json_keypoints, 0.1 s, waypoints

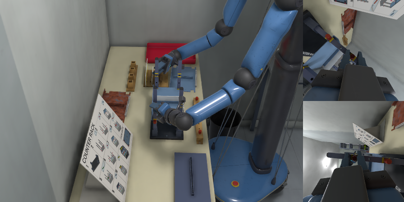R 549 -105 213, 59 80 12, 25 -4 -97, 24. L 589 199 213, 45 -83 -32, 50 -7 87, 24. Base. Camera 717 1419 1246, -7 -77 -63, -100 10 0
{"right": {"points": [478.0, -200.8, 198.8, 543.8, -104.4, 234.6, 554.8, -106.2, 191.7]}, "left": {"points": [535.0, 298.4, 251.4, 600.3, 197.2, 231.8, 578.6, 200.1, 193.7]}, "base": [0.0, 0.0, 0.000]}

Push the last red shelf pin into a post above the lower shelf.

{"right": {"points": [476.2, -213.0, 198.4, 541.2, -116.1, 234.3, 552.6, -118.0, 191.4]}, "left": {"points": [536.3, 310.4, 251.1, 601.7, 209.2, 231.4, 580.0, 212.1, 193.4]}, "base": [-0.7, 0.4, 0.000]}
